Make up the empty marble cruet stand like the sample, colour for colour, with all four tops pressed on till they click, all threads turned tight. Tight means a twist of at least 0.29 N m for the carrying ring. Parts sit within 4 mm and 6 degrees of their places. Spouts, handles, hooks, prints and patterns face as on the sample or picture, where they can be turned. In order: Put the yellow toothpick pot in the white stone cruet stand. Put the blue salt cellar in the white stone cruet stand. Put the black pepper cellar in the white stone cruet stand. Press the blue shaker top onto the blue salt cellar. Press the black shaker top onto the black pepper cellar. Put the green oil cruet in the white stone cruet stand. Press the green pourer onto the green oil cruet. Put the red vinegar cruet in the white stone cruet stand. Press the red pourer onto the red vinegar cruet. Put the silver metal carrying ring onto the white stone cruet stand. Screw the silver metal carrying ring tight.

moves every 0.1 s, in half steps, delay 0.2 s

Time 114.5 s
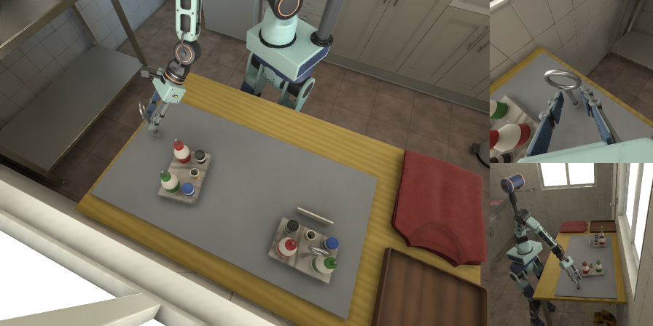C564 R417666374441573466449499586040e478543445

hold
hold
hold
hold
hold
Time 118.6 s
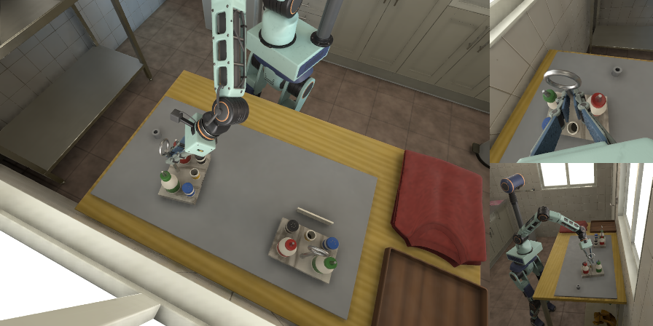C564 R445656332432573493489500599010e495553408

R500508500
R500506500
hold
hold
R500504500500500500514
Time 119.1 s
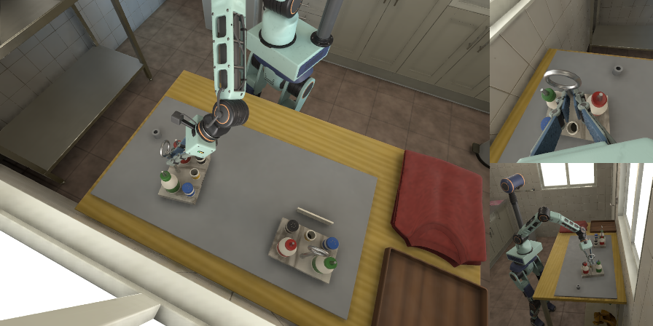C564 R445658332432573493489500599010e494554407

hold
hold
hold
hold
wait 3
R500498500502500499500
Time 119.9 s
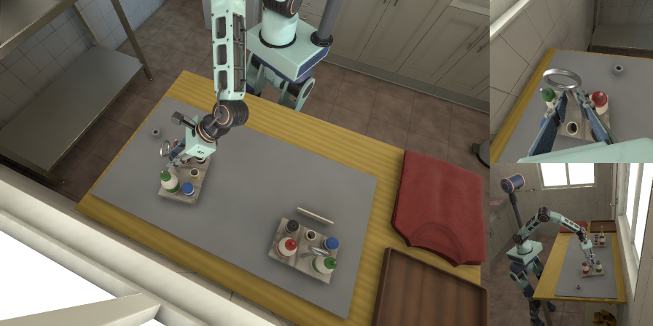C564 R445658332432573493489500599024e494554407

R503498500503498498500
R506496501504494495500
R507494500504490492500
R508488501506484488500
R513486500508480484500
R517484503511478482500
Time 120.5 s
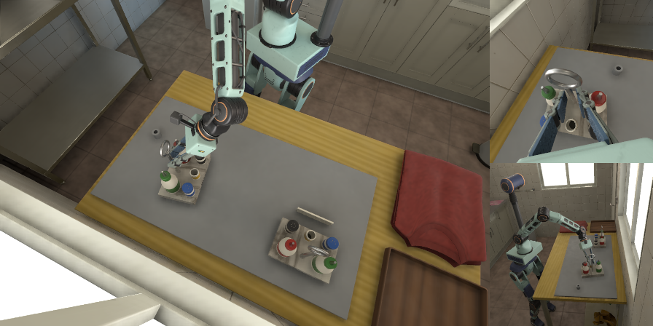C564 R446657332435576492485498599024e494553408

R518482501512474479500
R517480503513472478500
R516480505513474478500
R516480505512474479476
R513480508512472479500
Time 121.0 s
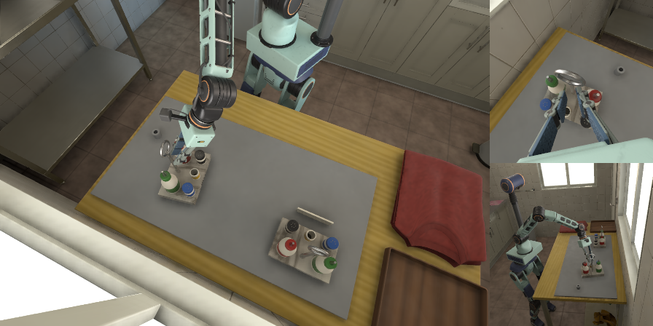C564 R450653333452587488463492593024e489549417

R510478510513472478500
R507478512513472478500
R505480514513472478500
R500482517513472478500
R497484520512474479500
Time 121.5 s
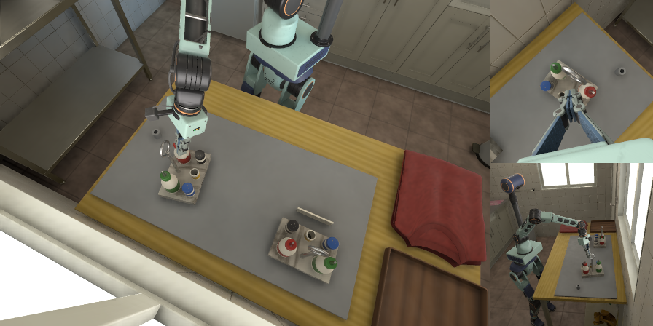C564 R453647335473596489439492579000e481550424

R493486520513474478500
R495484514513476480500
R500484500511480484500
R504486482506486491500
R500494463
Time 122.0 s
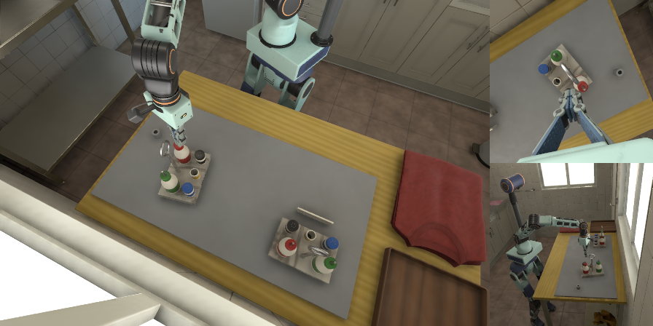C564 R452642340495600497421498561000e473556427

R495500459502498499500
R490502470
R484502472
R479500461
R468502457
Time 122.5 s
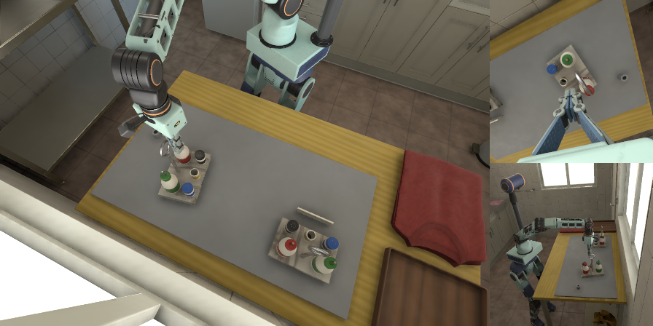C564 R452641332500600500417500555000e473564417

R458502467
R449500488
R446500508
R451502529
R463500545
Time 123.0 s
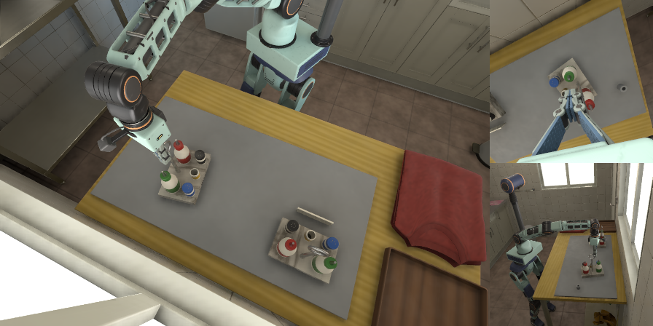C564 R443640324500600500417500555000e475575406

R484498552
R506498552e476454568
R527498547e484454562
R542498536
R553498518
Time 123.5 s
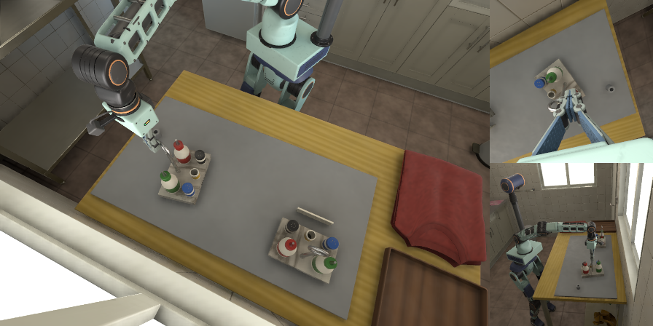C564 R436641335499600500417499556000e469569417

R558500497
R549502476
R541502457
R518500447
R497500442
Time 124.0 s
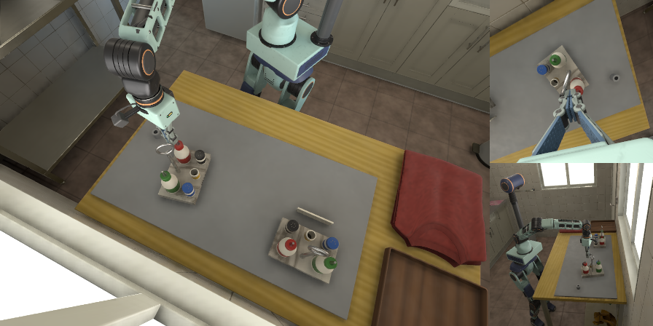C564 R448641338499600500417499556000e471561423

R476502451
R461502461
R449502481
R445502503
R458502514
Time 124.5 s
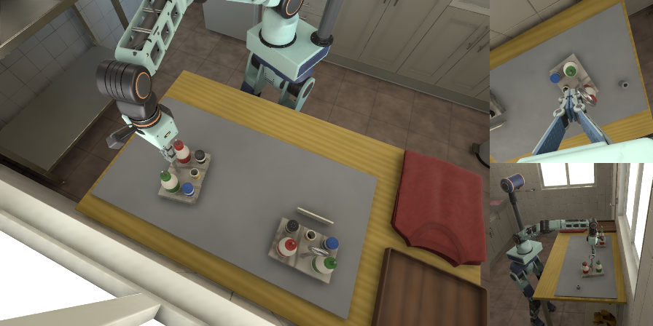C564 R447641325500600500417500556000e475572408

R478500511
hold
hold
hold
R500500500
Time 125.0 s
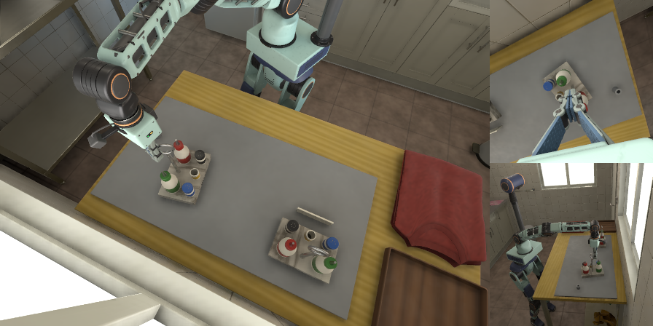C564 R438641326500600500417500556000e474576407

R493500510
R480500527
R479500545
R495498554
R518498551e480456564
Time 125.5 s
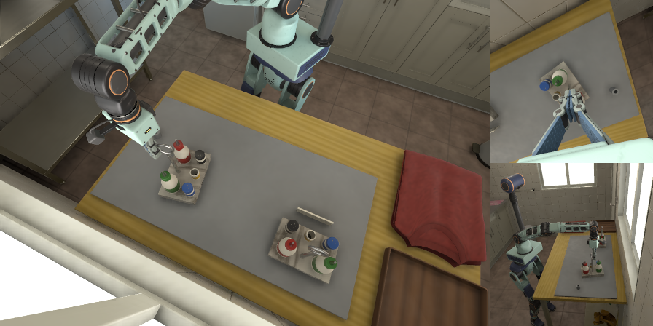C564 R436641330499600500417499556000e472574409

R538498541
R548500521
R554500500
R544500489
R523500491
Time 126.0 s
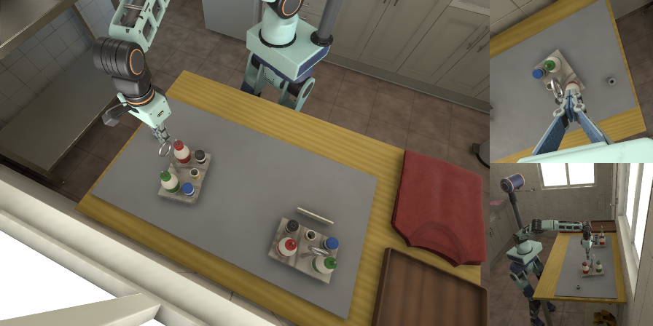C564 R443641340499600500417499556000e469563424

R505500496
hold
hold
hold
hold
R499500498
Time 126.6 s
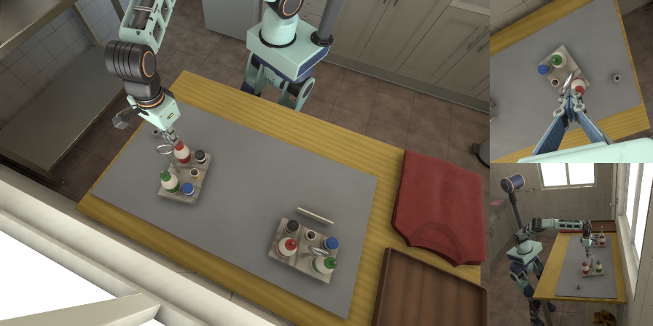C564 R447641338499600500417499555000e470562423

hold
R499500498
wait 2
R514500482
R526500461
R520500446
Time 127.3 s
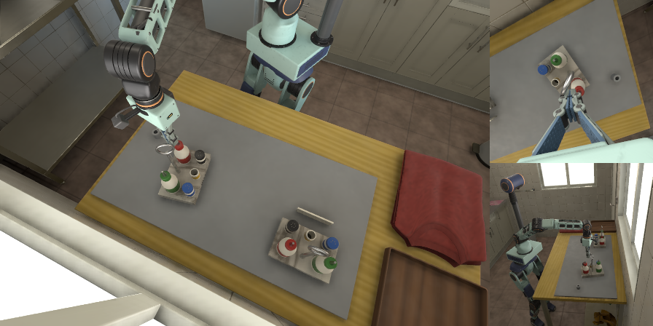C564 R447641338499600500417499556000e470562423

R497502445
R473502453
R458502464
R449502485
R445504506
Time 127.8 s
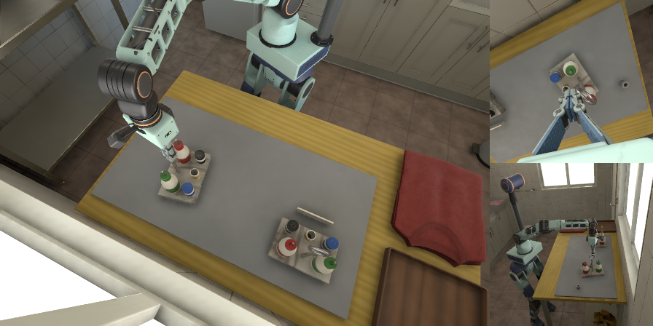C564 R447641325500600500417500556000e474570410

R449502525
R461500539
R482498550
R503498555
R522498551
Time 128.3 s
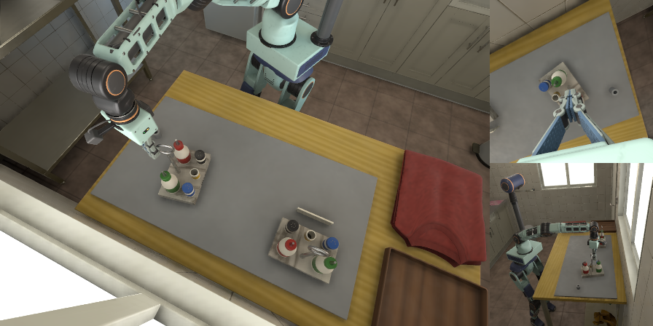C564 R435641330499600500417500556000e472575409

R540498540e492458553
R553498521
R557500500
R552500476
R542500459
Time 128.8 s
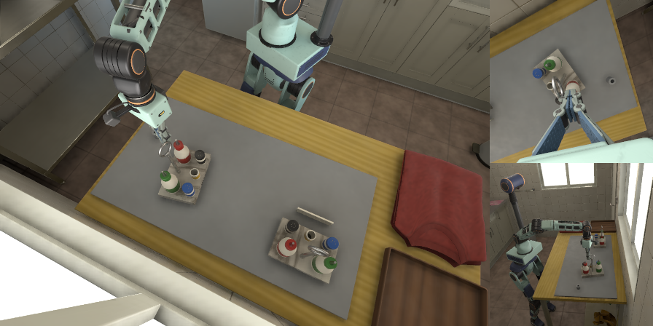C564 R443641340499600500417499556000e469563424

R520502450
R501502444
R479502448
R463502457
R450502480
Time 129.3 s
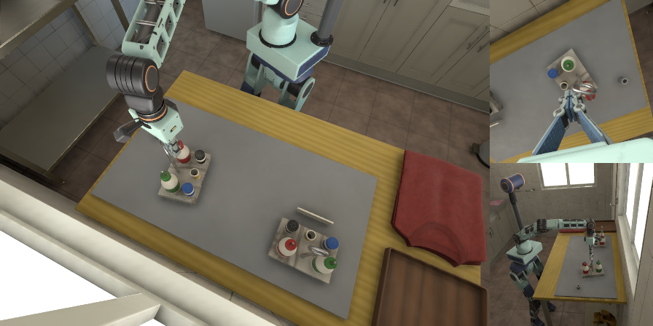C564 R450641328500600500417500556000e473567415

R443502497
R446502518
R456502535
R474498549
R495498554
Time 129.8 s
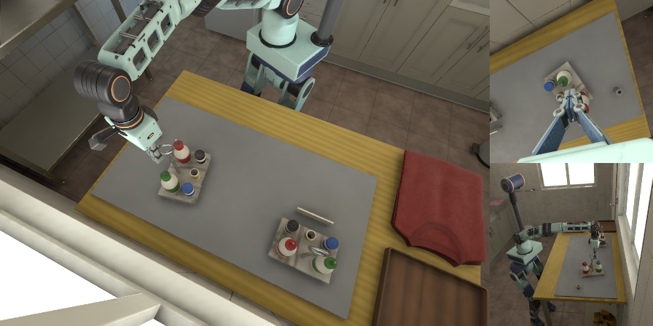C564 R437642327500600500417500556000e474577406

R519498549
R531496542
R523482528
R512466516500502497500
R501454504500522500500e505490504
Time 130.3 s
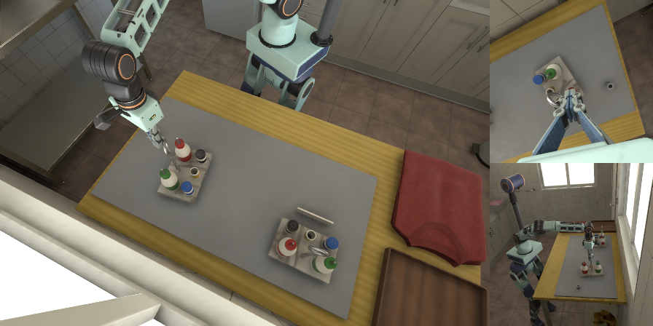C564 R438641339499600500417499556000e469566421

R501454502500546500534
R500462497500572500500
R502472493502594499500
R508486487502602499500
R510494480500606500500
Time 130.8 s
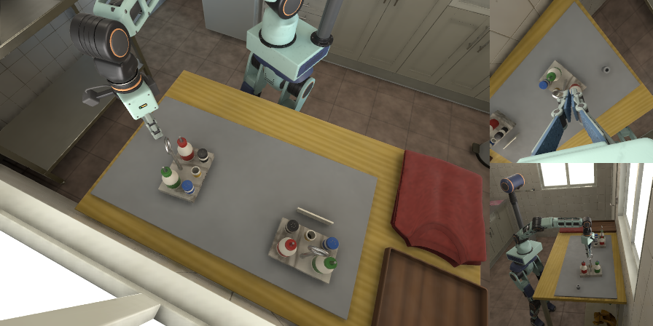C564 R439630340499600499447500585009e472561422

R514498475500606500500
R516498471500606500500
R514500475501606502500
R508502484501606502500
R504500492500608500500e510500490
